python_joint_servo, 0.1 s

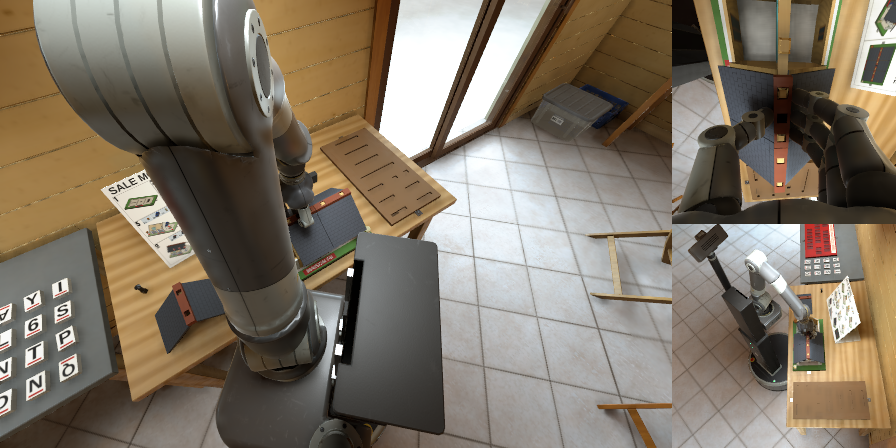R joints 72 5 -8 138 -4 39 -47, 142 -352 159, 6 -6 -100, 67 -74 8, 21, tips 0 -26 176, 30 17 178, 0 18 178, -30 19 178. Torso joints 768. Base. Head -80 57. Camera -48 87 811, 9 -54 -83, -99 -17 0
arm.servo_j([1.254, 0.085, -0.131, 2.403, -0.067, 0.684, -0.818])
arm.gripper.move(0.021)
arm.move_thumb(0.000, -0.026, 0.176)
arm.move_index(0.030, 0.017, 0.178)
arm.move_middle(0.000, 0.018, 0.178)
arm.move_ring(-0.030, 0.019, 0.178)
torso.move(0.768)
base.move(0.000, 0.000, 0.000)
head.move(-1.401, 0.988)

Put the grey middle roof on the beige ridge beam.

arm.servo_j([1.255, 0.085, -0.131, 2.404, -0.064, 0.683, -0.821])
arm.gripper.move(0.033)
arm.move_thumb(0.000, -0.033, 0.176)
arm.move_index(0.030, 0.028, 0.178)
arm.move_middle(0.000, 0.028, 0.178)
arm.move_ring(-0.030, 0.029, 0.178)
